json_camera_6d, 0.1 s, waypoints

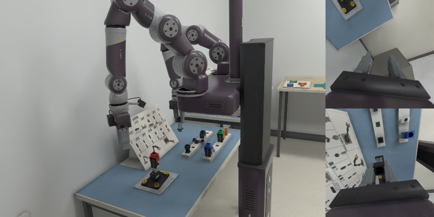R 98 69 1552, 9 95 29, 86 7 -50, 27. L -140 126 977, 9 95 29, 37 24 -90, 48. Base. Camera 762, -8 -95 -29
{"right": {"position": [0.098, 0.069, 1.552], "rotation": [0.500, -0.298, 0.813, 0.862, 0.073, -0.502], "gripper": 0.027}, "left": {"position": [-0.140, 0.126, 0.977], "rotation": [0.926, -0.184, 0.330, 0.368, 0.243, -0.897], "gripper": 0.048}, "base": [0.000, 0.000, 0.000]}

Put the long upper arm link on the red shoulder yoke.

{"right": {"position": [0.060, 0.083, 1.493], "rotation": [0.498, -0.298, 0.814, 0.862, 0.073, -0.501], "gripper": 0.008}, "left": {"position": [-0.140, 0.126, 0.978], "rotation": [0.926, -0.185, 0.330, 0.368, 0.245, -0.897], "gripper": 0.048}, "base": [0.001, 0.000, 0.000]}
